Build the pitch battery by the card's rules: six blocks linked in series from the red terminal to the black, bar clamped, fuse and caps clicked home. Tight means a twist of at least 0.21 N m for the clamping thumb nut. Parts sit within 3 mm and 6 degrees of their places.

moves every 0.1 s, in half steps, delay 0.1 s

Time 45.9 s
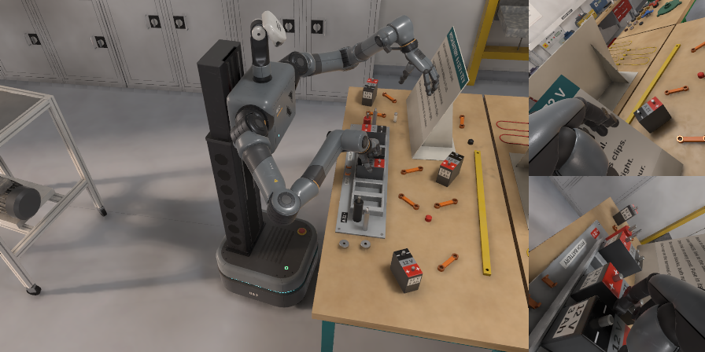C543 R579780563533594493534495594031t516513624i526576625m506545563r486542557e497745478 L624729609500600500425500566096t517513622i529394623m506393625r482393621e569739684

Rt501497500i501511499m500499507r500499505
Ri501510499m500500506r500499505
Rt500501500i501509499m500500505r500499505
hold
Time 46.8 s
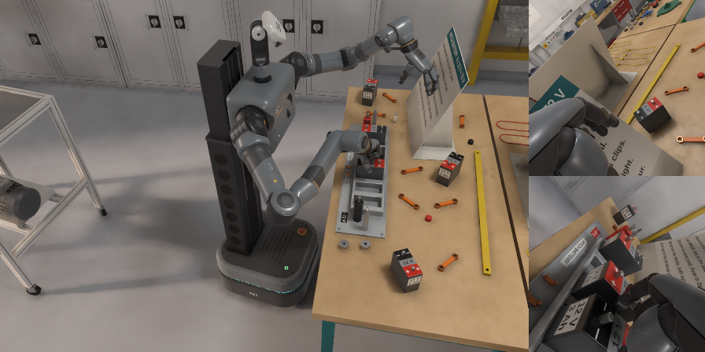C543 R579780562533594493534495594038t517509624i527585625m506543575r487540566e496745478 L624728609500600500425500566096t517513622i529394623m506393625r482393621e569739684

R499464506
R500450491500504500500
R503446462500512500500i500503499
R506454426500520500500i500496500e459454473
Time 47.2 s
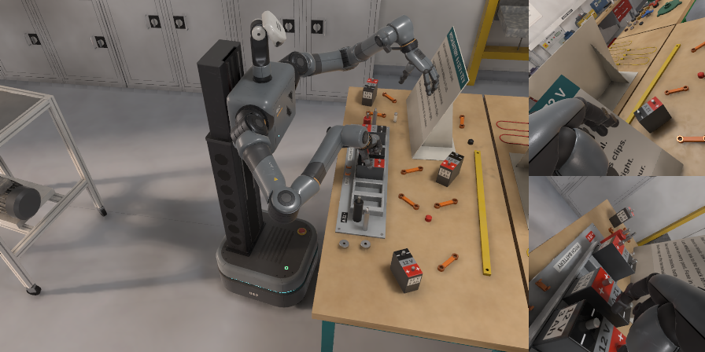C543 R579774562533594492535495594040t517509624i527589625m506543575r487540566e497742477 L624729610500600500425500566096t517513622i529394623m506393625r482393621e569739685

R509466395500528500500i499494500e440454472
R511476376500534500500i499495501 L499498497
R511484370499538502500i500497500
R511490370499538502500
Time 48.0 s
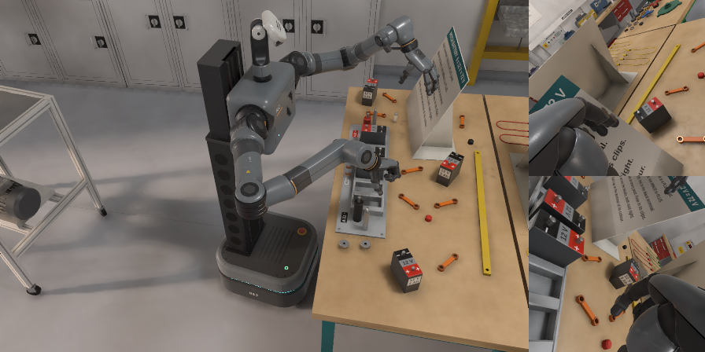C543 R583765513525595479574495567037t517510624i527583625m506543575r487540566e473726469 L624728609500600500425500566096t517513622i529394623m506393625r482393621e569739684

R511504370498538499500
R510508371499536502500
R513510370500536500500
R513512370498536499500e504502500
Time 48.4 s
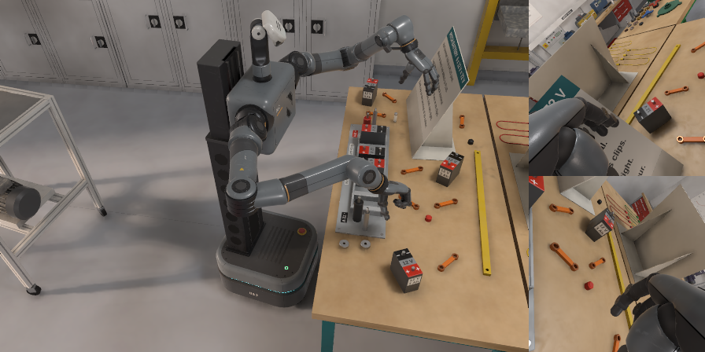C543 R585766488519594473588496548037t517510624i527583625m506543575r487540566e468723469 L624728609500600500425500566096t517513622i529394623m506393625r482393621e569739684

R512516372498536499500e513506499
R511522389498532499500
R508526416498524499500
R505522448497516501500
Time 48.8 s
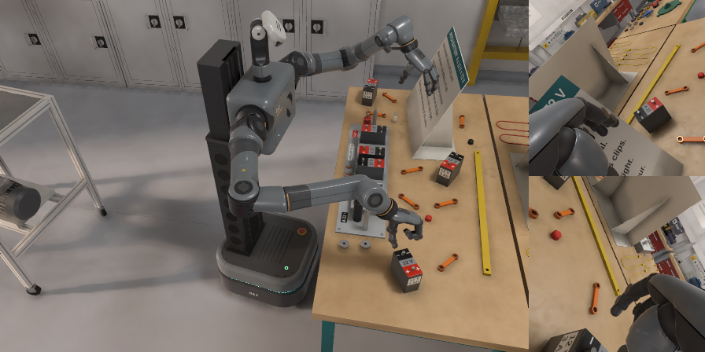C543 R588769461511595469597496523037t517510624i527583625m506543575r487540566e470725469 L624728609500600500425500566096t517513622i529394623m506393625r482393621e569739684

R501512478 L499500502
hold
hold
hold
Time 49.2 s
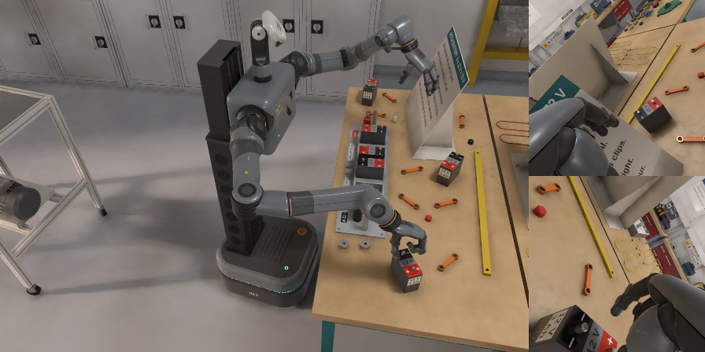C543 R588773451508594468599496513037t517510624i527583625m506543575r487540566e472727469 L624728609500600500425500566096t517513622i529394623m506393625r482393621e569739685

hold
R502500501
R502500501 L500500500
R502500501
hold
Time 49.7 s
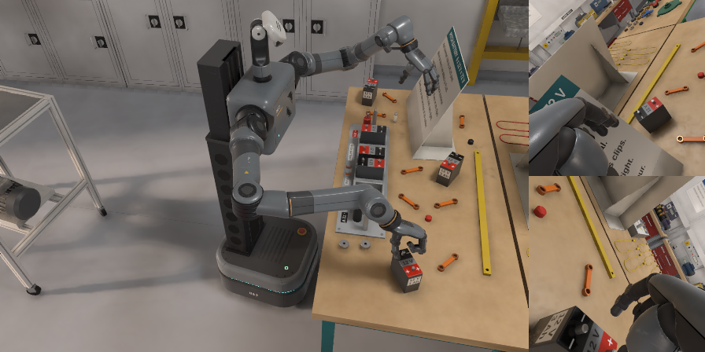C543 R589773451508594467599496514037t517510624i527583625m506543575r487540566e472727469 L624728609500600500425500566096t517513622i529394623m506393625r482393621e569739685

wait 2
R499508497
R500516496
R500524496501502498500
R500526496
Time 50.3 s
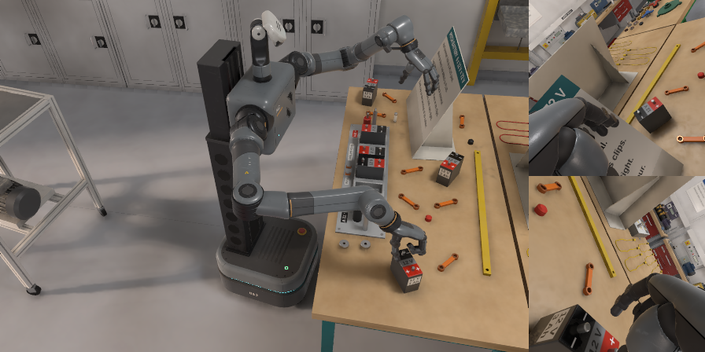C543 R589774451508594467599496514037t517510624i527583625m506543575r487540566e472728470 L624728609500600500425500566096t517513622i529394623m506393625r482393621e569739684

R499526497
R498526499
R500524500
R500520500
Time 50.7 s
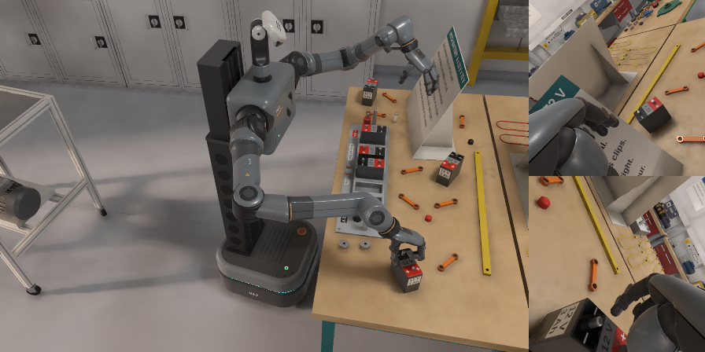C543 R589779450508594468599496513037t517510624i527583625m506543575r487540566e472730470 L624728609500600500425500566096t517513622i529394623m506393625r482393621e569739684

R500512500
hold
hold
hold
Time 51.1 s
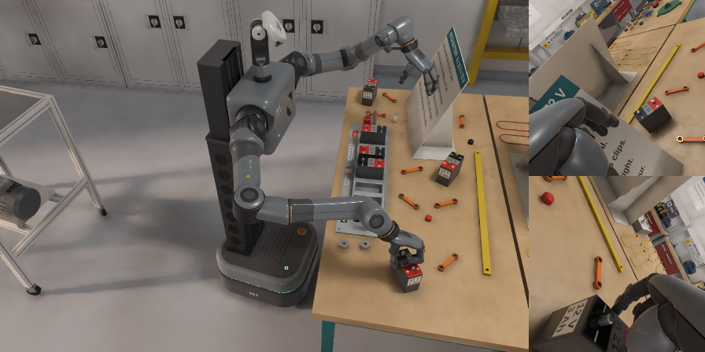C543 R589783450508594468599495513037t517510624i527583625m506543575r487540566e472732470 L624728609500600500425500566096t517513622i529394623m506393625r482393621e569739684

hold
Ri500497500
R500502500t500506500i499491500
Rt500510500i499488500
Rt500510500i499488500
Rt501500500i500499500
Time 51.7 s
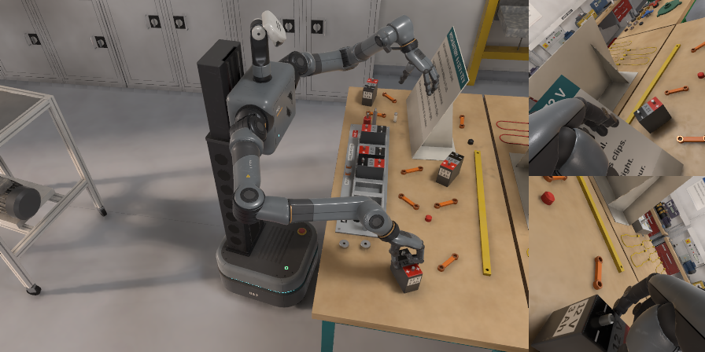C543 R589783450509594468599495513029t517514624i526576625m506543575r487540566e472732470 L624728609500600500425500566096t517513622i529394623m506393625r482393621e569739684

R498500499t501509499i499489498m500500499r500500499
Rt502522496i498478494m500500497r500500497
R498496499t502531492i497469489
R498478499t503530492m500500497r500500497
R498456504500498500500t503533491i497466488m500500497r500500497
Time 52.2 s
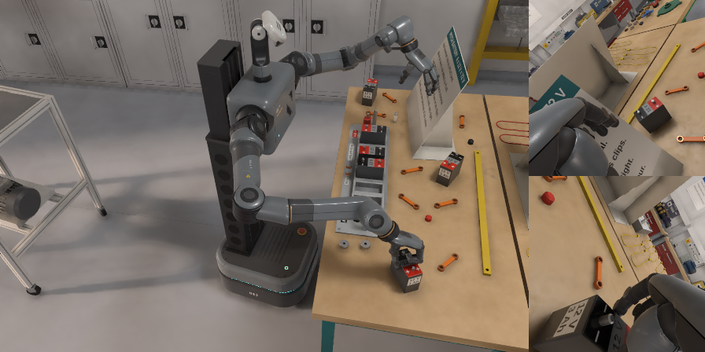C543 R588783450508594468599496513025t516517624i526574625m506543572r487540564e472732470 L624729609500600500425500566096t517513622i529394623m506393625r482393621e569739685

R496428524498490499500t504532491m500500497r500500497
R490408552498480499500m500500497r500500497
R484406576500472500500
R480414590500466500500t506533491m500500497r500501497
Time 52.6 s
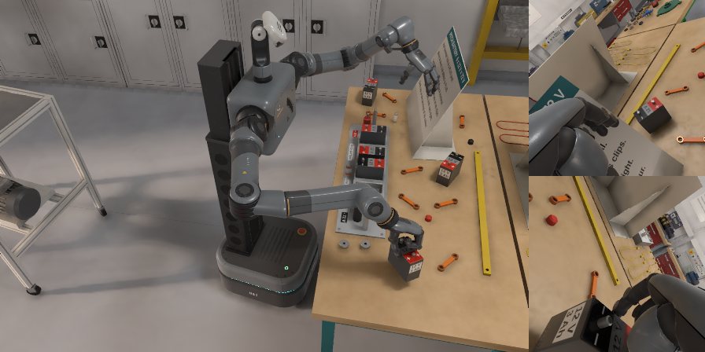C543 R587770456511594468597496522025t514517624i526573625m506543568r487540560e470726469 L624729609500600500425500566096t517513622i529394623m506393625r482393621e569739684

R477424597500462500500
R476430599500460500500t507533491m500500497
R477434603502460501500m500501498r500501499e488462503
R475438607502458501500
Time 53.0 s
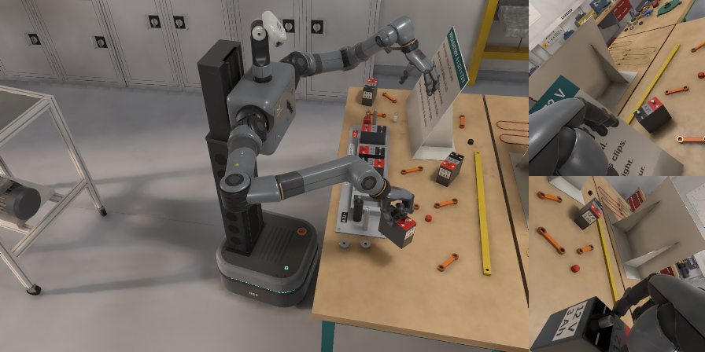C543 R583758474519594472589496545025t515516624i526573625m506543565r487541557e465718470 L624729609500600500425500566096t517513622i529394623m506393625r482393621e569739684

R474446609502456501500
R475456611502456501500
R475468611502456501500
R475482613502454501500
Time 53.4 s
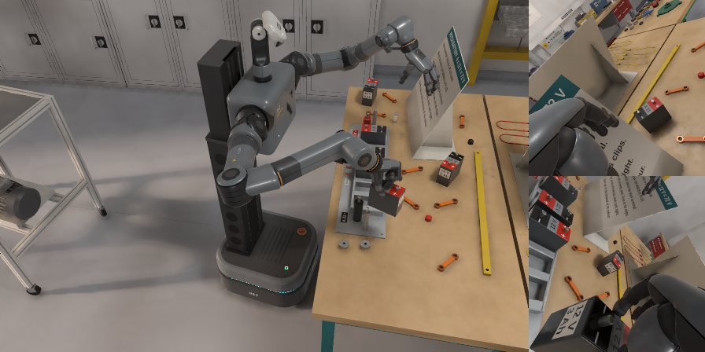C543 R578747500527594480568496573026t516516624i526573625m506544564r487542557e464713470 L624729609500600500425500566096t517513622i529394623m506393625r482393621e569739684

R474508611500454500500
R477534603500458500500
R482564582502468501500
R486584557502478501500
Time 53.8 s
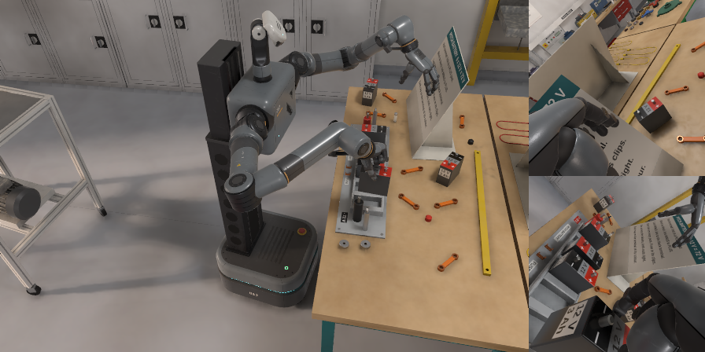C543 R573752522532594489542496591026t516516624i526573625m506544564r487542557e469718469 L624729609500600500425500566096t517513622i529394623m506393625r482393621e569739684

R491584531502486501500e504534500
R494568515e502522501
R496536505
R497508503
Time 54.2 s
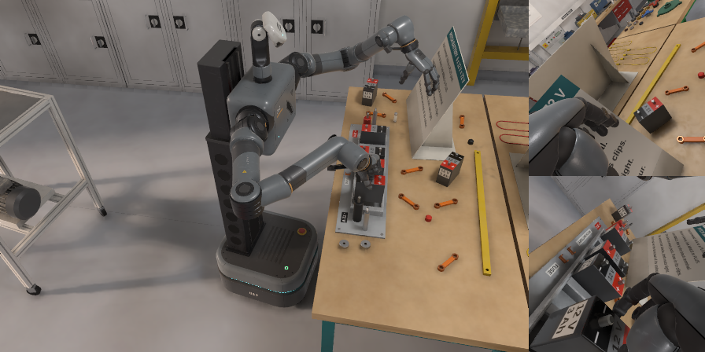C543 R572770528532595493534496594026t516516624i526573625m506544564r487542557e471726469 L624729609500600500425500566096t517513622i529394623m506393625r482393621e569739684

hold
hold
hold
hold
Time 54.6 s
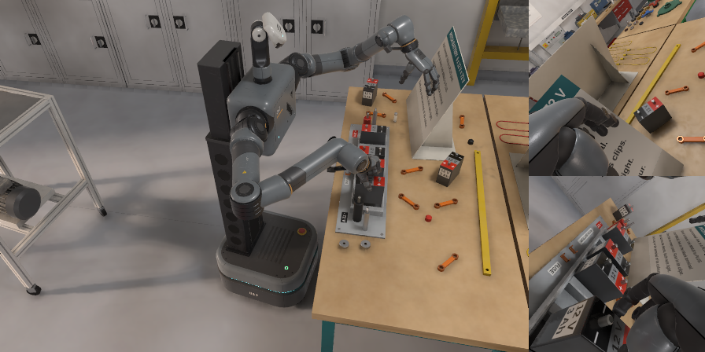C543 R572770528532594493534496594026t516516624i526573625m506544564r487542557e471727469 L624729609500600500425500566096t517513622i529394623m506393625r482393621e570739684

R497492501
R497490503
hold
hold
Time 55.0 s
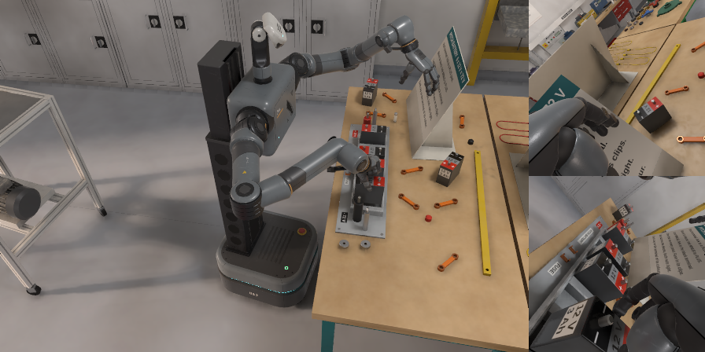C543 R572770528532595493534496594026t516516624i526573625m506544564r487542557e471726469 L624729609500600500425500566096t517513622i529394623m506393625r482393621e570739684

hold
R504496502502500510500
R509500504505502518500
R509504504505502519500
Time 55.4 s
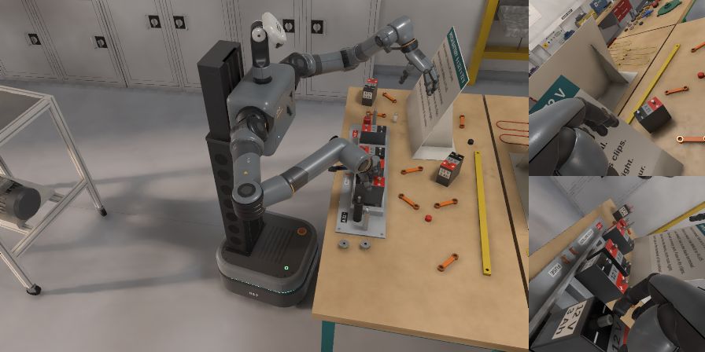C543 R572771528528596494534496594026t516516624i526573625m506544564r487542557e472727469 L624728609500600500425500566096t517513622i529394623m506393625r482393621e570739684

R503504503503502514500
R499504502501500507500
R497502501
R496500500
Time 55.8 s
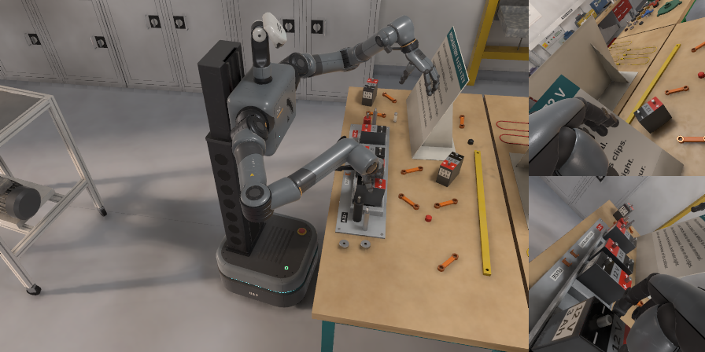C543 R573773529519598496535497594026t516516624i526573625m506544564r487542557e478730470 L624729609500600500425500566096t517513622i529394623m506393625r482393621e570739684

R497498501498500495500
R497498503497500488500
R495496502495500481500
R493496501495500481500
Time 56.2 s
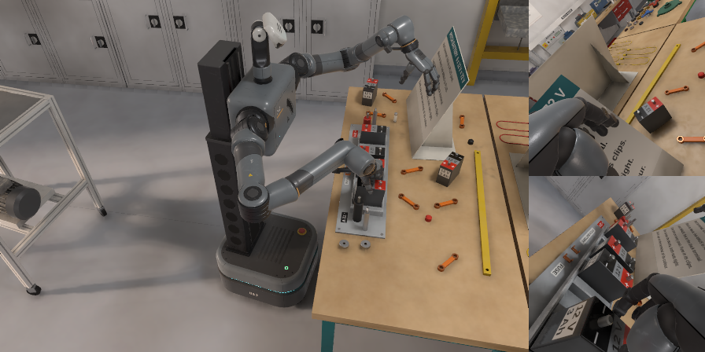C543 R573775529525597494535496594026t516516624i526573625m506544564r487542557e476730470 L624729609500600500425500566096t517513622i529394623m506393625r482393621e570739684

R493498501497500486500
R497502503
R499504502500500500500
R497508503
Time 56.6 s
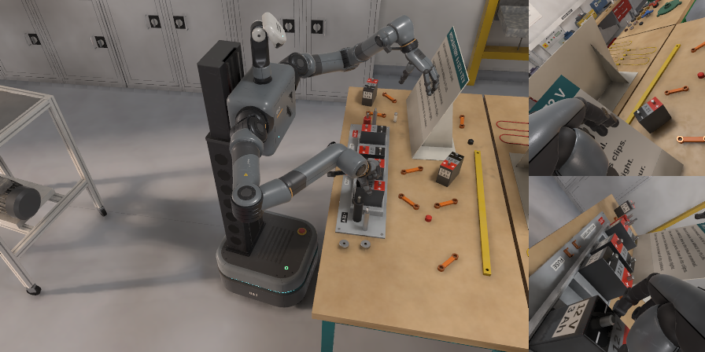C543 R573776529533594493535495594026t516516624i526573625m506544564r487542557e471730470 L624728609500600500425500566096t517513622i529394623m506393625r482393621e570739684

R493508501
R492510503
R493508501
R495506502
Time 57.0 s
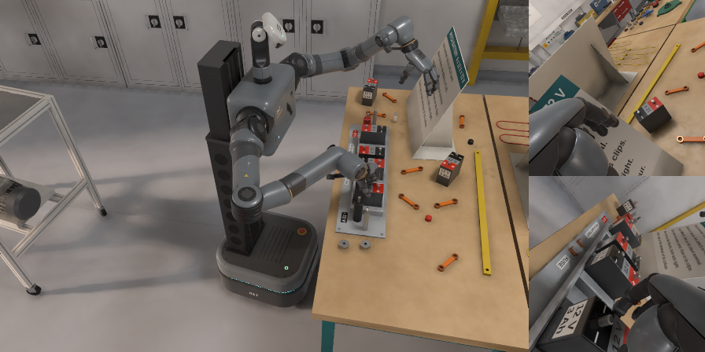C543 R572779529532594493535495594026t516516624i526573625m506544564r487542557e471731470 L624729609500600500425500566096t517513622i529394623m506393625r482393621e570739684

R497502501
hold
hold
Lm500501500
Lm500515500r501508501
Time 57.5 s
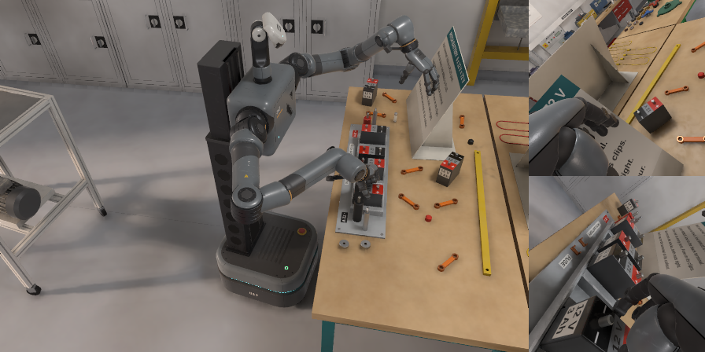C543 R572781529533594493535495594026t516516624i526573625m506544564r487542557e471731470 L624729609500600500425500566096t517513622i529394623m506393625r482393621e570739684

Lm500547486r503537497
Li500501500m500554466r505562472
Lm500540455r504553453
Lm500517466r501526453
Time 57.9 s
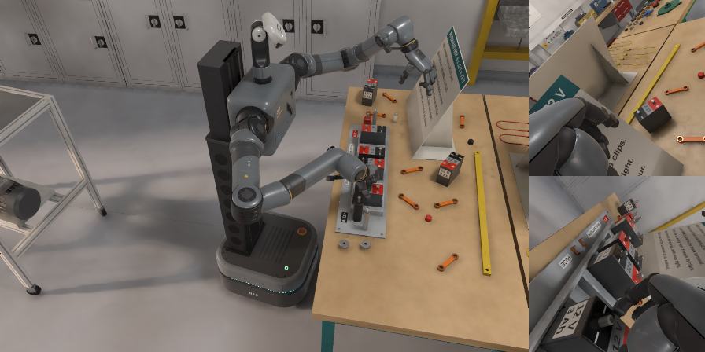C543 R572781529533594493535495594026t516516624i526573625m506544564r487542557e471731470 L624729609500600500425500566075t517513622i529395624m506447600r487447605e570739684

hold
Lr500500491
Lr500500497
R497492501 Lm500500499
hold
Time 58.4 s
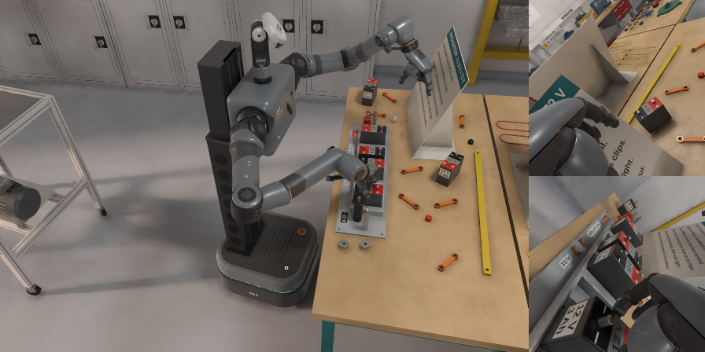C543 R572781529532594493535495594026t516516624i526573625m506544564r487542557e471731470 L624729609500600500425500566071t517513622i529395624m506456575r487460568e570739684

hold
Rt506534490i497467487m500501499r500501499
R499500502t504521496i498479494r500501500 L496502509t500496501i499509501
Rt501504500i500496500m500499500r500499500 L491512531500496500500t500490502i499515502
Rt500499500i500501500m500499501r500499501 L484526556500492500500t500490501i499515501
Rt500499500i500501500 L479540583500488500500t500488500i499513500
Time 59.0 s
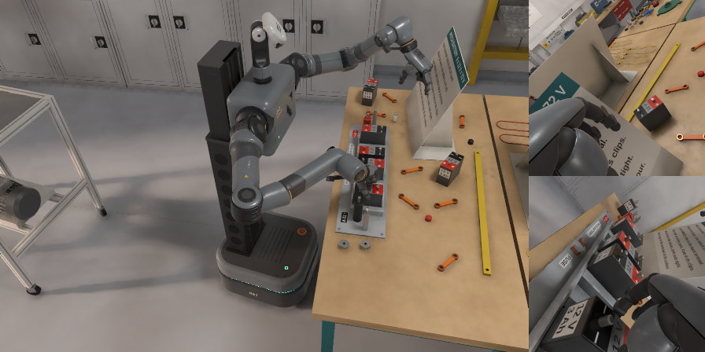C543 R572781529533594493535495594027t516515624i526574625m506545563r486543557e471731470 L623730612500600500424500565062t517508623i528404625m506456575r487460567e568740686

R497498501t500499500i500502500 L476548601500486500500t500488500i500504500
Rt500499500i500502500 L473550606500486500500t500493500i500504500
R498492499t501495500i501506500m500500503r500499502 L473548606502486501500t500493501i499508500m500500499r500499499
R500478500t501494499i501508499m500500506r500499505 L475550607502484501500t500499500i500501500m500501500e420556528
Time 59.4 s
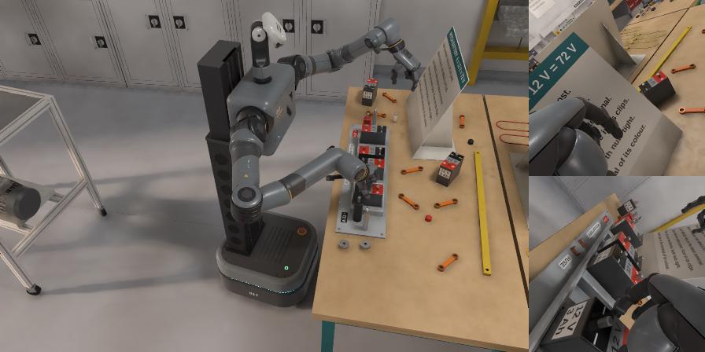C543 R572780529533594493535495594031t516513624i526576625m506544564r487542557e470731470 L619738629500600499419501558043t517495623i527414625m506456575r487460567e552749699

R500462500t501496500i501506500m500500506r500499505 L475550607502484501500t500496500i500503500m500501500e420558519
R500452500t500499500m500500506r500499506 L472552608501484503500t500485499i499513498m500500498r500500498
R500450500t500502500m500500505r500500505 L472550608501484503500t499500500i500499500m500499500r500500501
R500454500 L472550608502486501500t500503500
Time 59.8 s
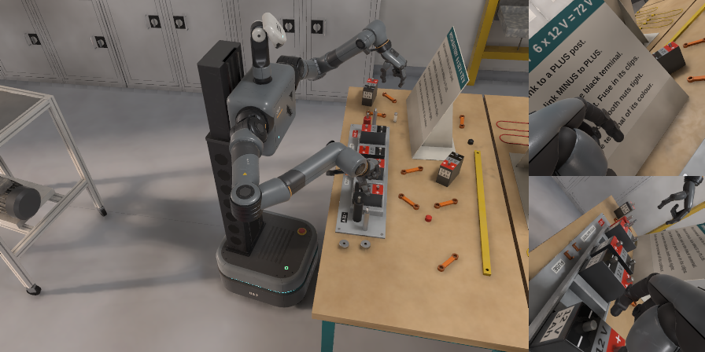C543 R572773529533594493535495594040t517507624i527584625m506544571r487540563e471728469 L613750654501600499412501548031t517487624i526423625m506457574r487459566e535761704

R500464500 L475550607502486501500r500500501
R500480500 L475552607502484501500m500500501
L473552606502484501500
L474550604502486501500
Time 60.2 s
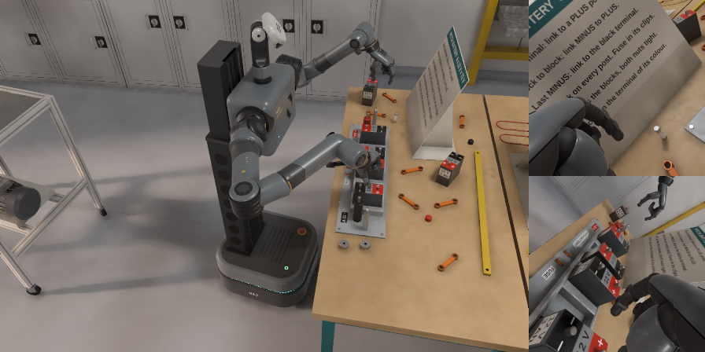C543 R572766529532594493535495594038t517509623i527584625m506544574r487541566e471726469 L608761677501600499407501538037t517490624i527418625m506456575r487459567e518770703

L475546596501486503500
L480536576501488503500
L487524551502492501500
L494512524
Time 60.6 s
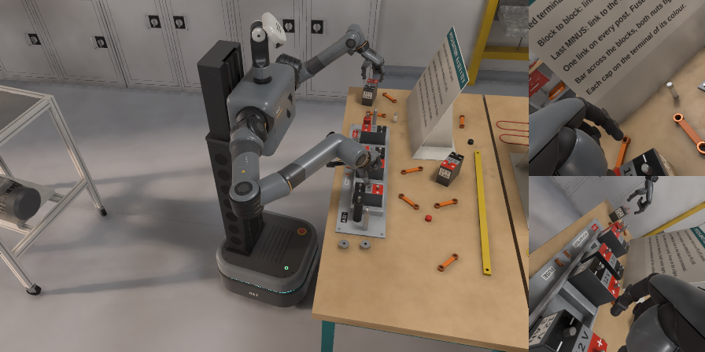C543 R572766529532594493535495594038t517509623i527584625m506544574r487541566e471726469 L603770697500600499404500528037t517490624i527417625m506456575r487459567e507773702

hold
hold
hold
hold
